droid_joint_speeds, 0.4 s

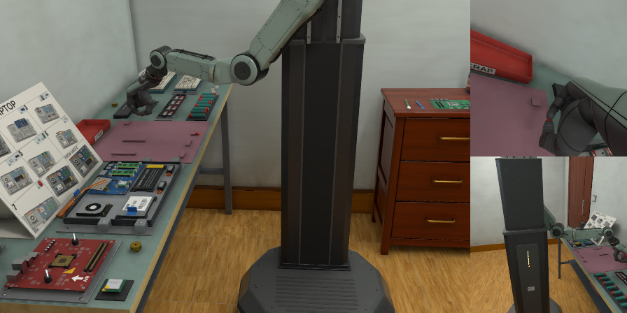R joints 113 32 65 -5 -60 8, -197 -659 31, 0 0 -100, -50 -87 0, 0, tips 22 42 128, 24 68 131, 8 52 77, -14 50 69. Torso joints 671. Base. Camera 1442 -106 618, -90 -11 -41, -11 99 -4

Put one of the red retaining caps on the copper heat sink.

[-0.07, -0.06, 0.17, -0.02, -0.11, 0.03, 1.00, 0.000, 0.000, 0.000, 0.000, 0.000, 0.000, 0.000, 0.000, 0.000, 0.000, 0.003, -0.002, 0.000, 0.000, 0.000, 0.000]
